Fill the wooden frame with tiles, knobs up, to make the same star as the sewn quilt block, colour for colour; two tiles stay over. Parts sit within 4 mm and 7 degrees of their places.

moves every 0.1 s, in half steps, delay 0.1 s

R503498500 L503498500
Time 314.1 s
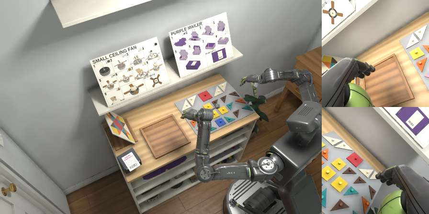C552 R627818532499600500441500581096t515488623i521606624m504606625r487607622l472604602e709801536 L533818472499600500559501419096t515512623i521394624m504394625r487393622l472396602e541814390

hold
Ri501500500r500489501l500498501
Ri502500500m501500500r500458494l502476507
Ri502500500m502500500r502437467l506446496
Rm502500500r503451448l507440468
Rr502479458l505463455
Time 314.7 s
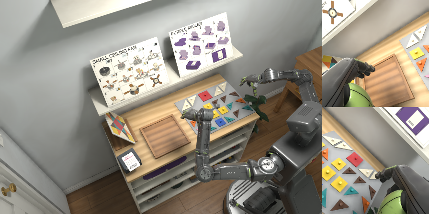C552 R627818532500600500441500581096t515488623i523605624m505606625r489549601l476561605e709800536 L533819472500600500559500419096t515512623i521394624m504394625r487393622l472396602e541814390

Rl501490466
hold
Rr500500498l500502495
Rr500500498l500501497 B501503501
Rr500500498l501500498 B505509503
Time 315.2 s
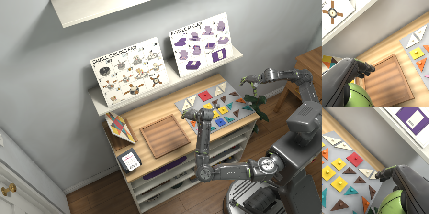C552 R627818532499600500441500581096t515488623i523606624m506606625r490540569l478539561e708800535 L533818471499600500559501419096t515512623i521394624m504394625r487393622l472396602e541814390

Rr500500498 L500498497 B510519506
Rr500500498 B515528508
B518537511
Rr500501499 B522545514
B525551516
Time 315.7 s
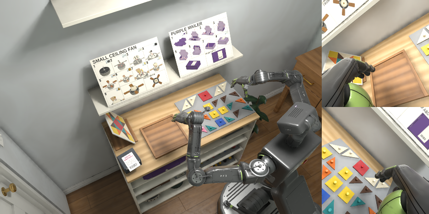C552 R609818529499600500439500579096t515488623i523606624m506606625r490539567l479539560e693800534 L516818465499600500561500421096t515512623i521394624m504394625r487393622l472396602e529814385

B528555516
B529558517
B530560518
B530560519
B530560518
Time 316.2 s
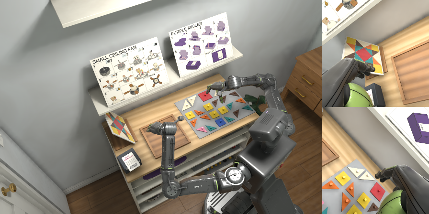C552 R567818518500600500434500575096t515488623i523606624m506606625r490540567l479539560e653801530 L479819449499600500566500425096t515512623i521394624m504394625r487393622l472396602e499814370

B528557517
B526553516
R506498499 B523546514
B520539512
B515531510
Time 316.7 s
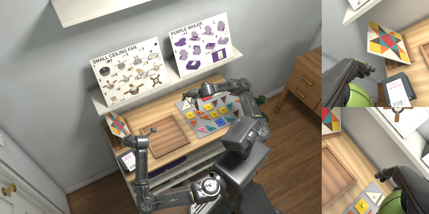C552 R527818504500600500429500571096t515488623i523606624m506606625r490540567l479539560e608801521 L444819430500600500571500429096t515512623i521394624m504394625r487393622l472396602e465814351

B511522507
B507513504
hold
hold
hold
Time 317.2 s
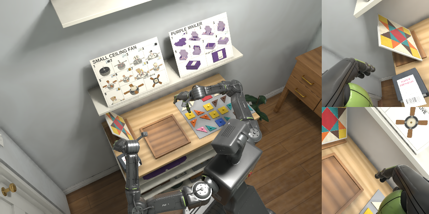C552 R519818502500600500428500570096t515488623i523606624m506606625r490540567l479539560e600801519 L437819425500600500572500430096t515512623i521394624m504394625r487393622l472396602e459814347

hold
hold
hold
hold
hold
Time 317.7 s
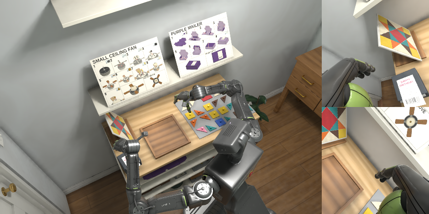C552 R519818502500600500428500570096t515488623i523606624m506606625r490540567l479539560e599800519 L437819425500600500572500431096t515512623i521394624m504394625r487393622l472396602e459814346

hold
R514508505t500508501i500489501m500492500 L512498481
R524520511500502500500t500512501i500485501m500488500 L518498461
R544536521500506500500t500514501i500487500m500488500 L527498438
R561548532500508500500t500512500i501489500m500488500 L536496420
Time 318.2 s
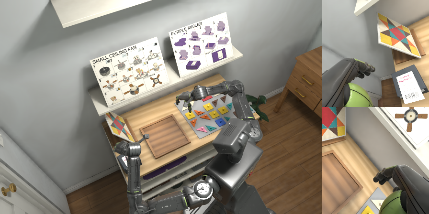C552 R524823504500600500430500571079t515500624i523591625m506595625r490540567l479539560e605804520 L440819418499600500572501430096t515512623i521394624m504394625r487393622l472396602e462815339

R575562540500510500500t500513500i501488500m500488500 L545496406
R583570543500510500500t500513500i500488500m500488500 L547496400
R589574548500510500500t500512500i500488500m500488500 L545498398
R592576550500512500500t500510500i500489500m500488500 L543498402
R592574550500512500500t500509500i500495500m500489500 L537498415
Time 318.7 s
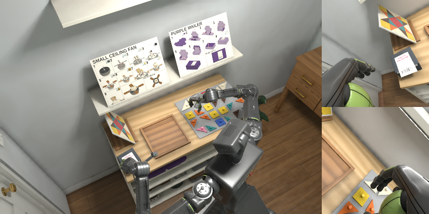C552 R546842517499600500437499578041t515518624i524572625m506576625r490540567l479539560e632815520 L451818392499600500572501431096t515512623i521394624m504394625r487393622l472396602e477814312

R594572552500512500500t500502500i500496500m500495500 L532498429500500497500
R592568550500512500500t500503500m500497500 L524498448
R591566552498512499500t500503499i500497499m500498499r500500499l500500499 L515498464
R591564552500512500500t501512498i499494499m500494498r500500497l500501498 L506500482
R591562552500512500500t500503500i500499500m500498500r500500499l500501500 L502500494
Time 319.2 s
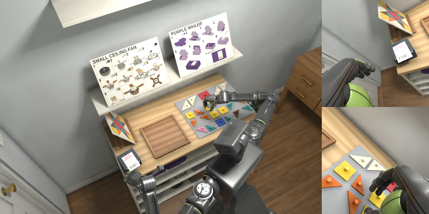C552 R568859529500600500445500584029t515524624i524567625m506569625r490540566l479539559e656818509 L457818379500600500572500431096t515512623i521394624m504394625r487393622l472396602e489812301

R588556550500512500500t500508498i499497499m500496499r500500498l500500499
R580552546500512500500t499495501i500504501m500503501r500500501l500500501 L499498502
R572546540500510500500e539492462
R562540535500508500500e527492468
R545532527500506500500e513496483
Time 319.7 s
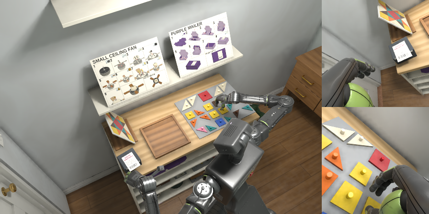C552 R590873541499600500454500589028t515526624i523569626m506568625r490540566l479539559e673814495 L457818378500600500572500430096t515512623i521394624m504394625r487393622l472396602e490812300

R529528517501504498500e507496490
R513516510
hold
R500498500
hold
R502500501
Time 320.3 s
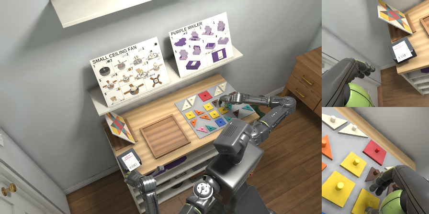C552 R596878545500600500456500590030t515525624i523569626m506569625r490540566l478539559e675813492 L457818379500600500572500431096t515512623i521394624m504394625r487393622l472396602e490812300

R509508504
R517516508
R514522505
R506522502
R500520500
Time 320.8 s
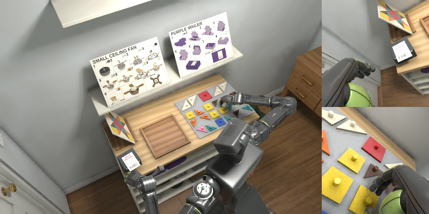C552 R599882546500600500456500590030t515525624i523569626m506569625r490540566l478539559e676813491 L457818379500600500572500430096t515512623i521394624m504394625r487393622l472396602e490812300

R499516502
R499510502
R500504500
R498502499
hold
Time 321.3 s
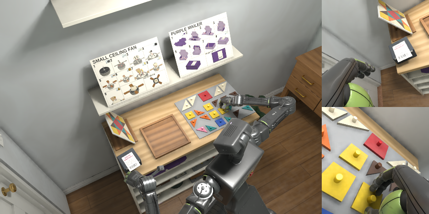C552 R599885546500600500456500590030t515525624i523569626m506569625r490540566l478539559e675813492 L457818379500600500572500431096t515512623i521394624m504394625r487393622l472396602e490812300

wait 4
R499498502
hold
hold
hold
Rt500506500i500494500m500495500
hold
Rt500506500i500493500m500495500
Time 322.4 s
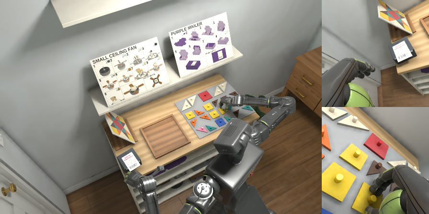C552 R599885546500600500456500590021t515529624i523565626m506565625r490540566l478539559e675813492 L457818379500600500572500431096t515512623i521394624m504394625r487393622l472396602e490812300

Rt500504500i500493500m500495500
Rt500504500i500493500m500495500
Rt500504500i500493499m500495500
Rt500504500i500493499m500495500
Rt501500500i500498500m500495500
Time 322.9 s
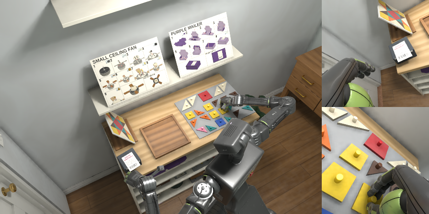C552 R598885546500600500456500590008t514534625i524555626m506558626r490540566l478539559e675813492 L457818379500600500572500431096t515512623i521394624m504394625r487393622l472396602e490812300

Rt501502500i500499500m500499500
Rt501507498i499497499m500499499l500500499
Rr500500497l500500498
Rt500507498i499496499m500497499l501500497
Rr500500497
Rr500501498l500501498
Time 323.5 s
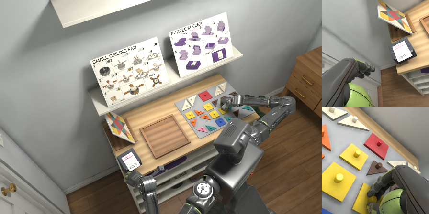C552 R599885546500600500456500590007t515535624i524555626m506557626r490540563l479540557e675813492 L457818379500600500572500431096t515512623i521394624m504394625r487393622l472396602e490812300

Rr500501498l500501498
hold
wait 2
R500474500
R496448495
R479442481
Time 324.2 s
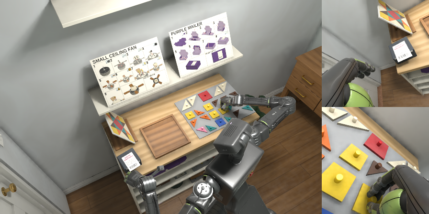C552 R599882546500600500456500590007t514535625i524555626m506557626r490541561l479541555e676812491 L457818379500600500572500431096t515512623i521394624m504394625r487393622l472396602e490812300

R456452466
R431468452
R415480440500502500500
R402488430i499496498m500496498r500501499
R397492427t501507498l500500499
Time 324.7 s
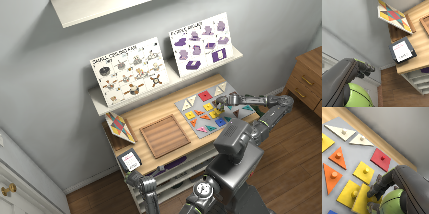C552 R583872533500600501457499590007t514535625i524555626m506557626r490541561l479541555e667816501 L457818378500600500572500431096t515512623i521394624m504394625r487393622l472396602e490812300

R396496423t501508498i499495498r500501498
R394500421i499496499l500500499e377534575
R396500423
R397498424500502500500l500500499
R396500423498502499500
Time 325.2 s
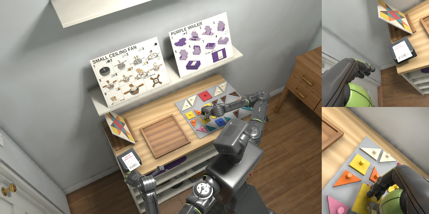C552 R554872512499600501457499590006t514535625i524554626m506557626r490542559l478541554e633826519 L457818379500600500572500430096t515512623i521394624m504394625r487393622l472396602e490812300

R397500421e337524516
R400502423500500500500e342514500 Le494504501
R408504430e361504487
R419506438e381482482
R433508446e402466480
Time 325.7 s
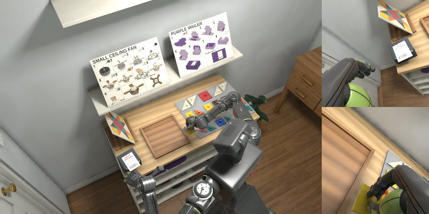C552 R527873492500600500458500591006t514535625i524554626m506557626r490542559l478541553e593828519 L456818379500600500572500431096t515512623i521394624m504394625r487393622l472396602e489813301

R452510461e431468482
R468510473t502507498e451478482
R484508488t502506499e476488492
Rl501500501
Rm500497499r500500501
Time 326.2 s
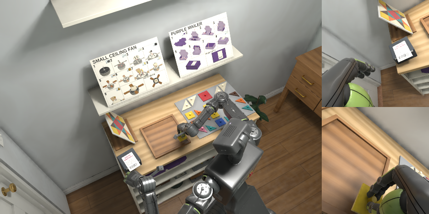C552 R517875484500600500458500591007t515535625i524554626m506557626r490542559l478541553e582823515 L456818379500600500572500431096t515512623i521394624m504394625r487393622l472396602e489813301

Rt501506498
R503498500500502500500
hold
R503502500
R505510504496500502500
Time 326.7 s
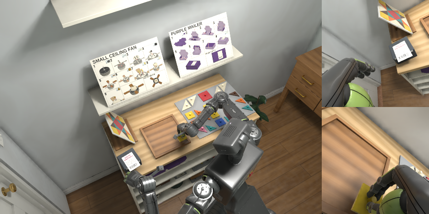C552 R517875484500600500459500591007t515534625i524554626m506557626r490542560l479541554e582823515 L456818379500600500572500431096t515512623i521394624m504394625r487393622l472396602e489813301

R505518504496502502500
R503520502
R503522500
R501520498
R503516500
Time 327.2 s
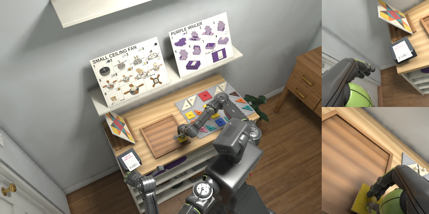C552 R517880485499600498460501592007t515534625i524554626m506557626r490542560l479541554e583826516 L457818379500600500572500431096t515512623i521394624m504394625r487393622l472396602e489813301

R506510499
R507504500
R507500500
R506500499
R503504500
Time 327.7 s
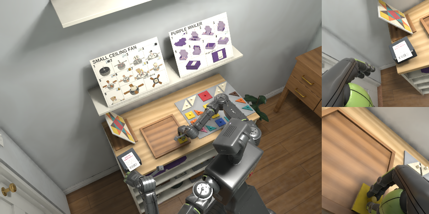C552 R518883484499600498460501592007t515534625i524554626m506557626r490542560l479541554e584828515 L457818379500600500572500431096t515512623i521394624m504394625r487393622l472396602e489813301

R503504500
hold
hold
hold
R503500500t500505499i500497499
R503502500t500502500i500499500m500499500
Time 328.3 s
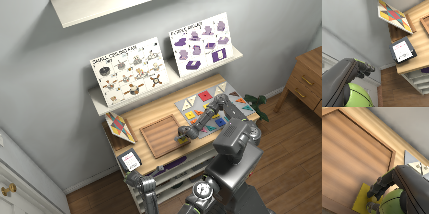C552 R518884484499600498460501592007t515534625i524554626m506557626r490542560l479541554e584828515 L456818379500600500572500431096t515512623i521394624m504394625r487393622l472396602e489813301

R503500500t500499500i500501500m500501500
R503498500t500497500i500503500m500503500
R503492500t500495500i500506500m500505500
R503484502t500493500i499510499m500509500r500500502l500500502
R505470504t500497499i499510499m500506499r500500503l500500503
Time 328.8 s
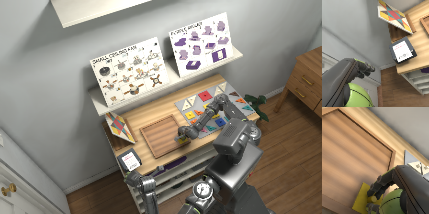C552 R518884484499600498460501592013t515531625i524558626m506560626r490542560l479541554e584828515 L457818379500600500572500431096t515512623i521394624m504394625r487393622l472396602e489813301

R508458509i500505500e510472507
R524458531i500501500r499500502e536470515
R542466557r499500502l500500502e569474525 Le501498498
R559480578e598480527
R570488593500502500500e619488523
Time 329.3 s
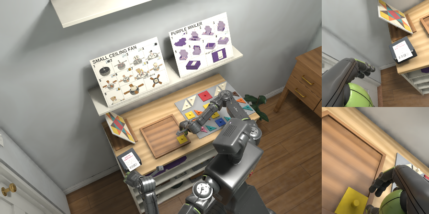C552 R524874493499600498460501592023t515528624i524566625m507566625r490542564l478540558e598821520 L456819379500600500572500430096t515512623i521394624m504394625r487393622l472396602e489813301

R575492603r500499501l500499501e629488513
R578496605e628492500
R580498606e627494489
R579498608500502500500r500499501e620492481
R579498608e608492474
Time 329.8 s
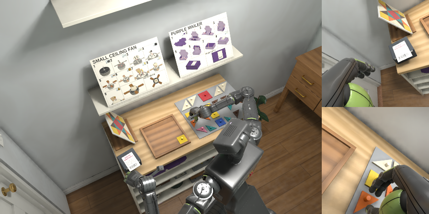C552 R545873521499600498461501592023t515528624i524566625m507566625r490541565l478539559e632819520 L457818379500600500572500431096t515512623i521394624m504394625r487393622l472396602e489812300

R578500605e593494470
R580498609503502500500
R579500608
R579500608
R579498608500502500500
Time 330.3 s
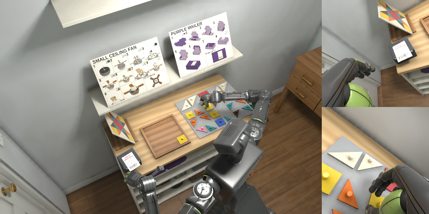C552 R564873547499600499462501592023t515528624i524566625m507566625r490540566l478539559e650818513 L457818379500600500572500431096t515512623i521394624m504394625r487393622l472396602e489813301

R579498608
R577498607503502500500
R577500607
R579500608
R573504602
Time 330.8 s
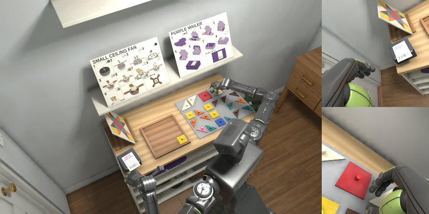C552 R585873577499600499463501593023t515528624i524566625m507566625r490540566l478539559e656818509 L457818379500600500572500431096t515512623i521394624m504394625r487393622l472396602e489813301

R569506598501502498500e474498518
R560512586
R551516572
R540524553
R528524536503502500500
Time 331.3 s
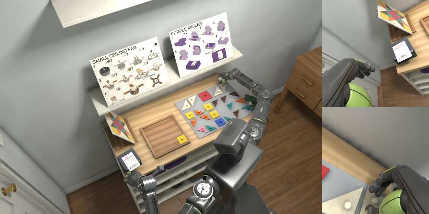C552 R604877603499600499464501593023t515528624i524566625m507566625r490540566l478539559e646820515 L457818379500600500572500431096t515512623i521394624m504394625r487393622l472396602e489812300

R514516518
R504504505
R500498500501500498500
hold
R500500497t500503500i500495500m500496500
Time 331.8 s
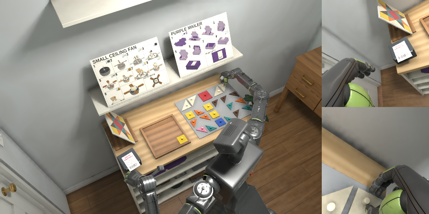C552 R606880607500600500465500594023t515528624i524566625m507566625r490540566l478539559e644821515 L457818379500600500572500431096t515512623i521394624m504394625r487393622l472396602e489812300

R500510497
R500522497t500503500i500495500m500496500
R498524499t500503500i500495500m500496500
R498518499i500495500m500496500
R500510497t500503501i500495500m500496501
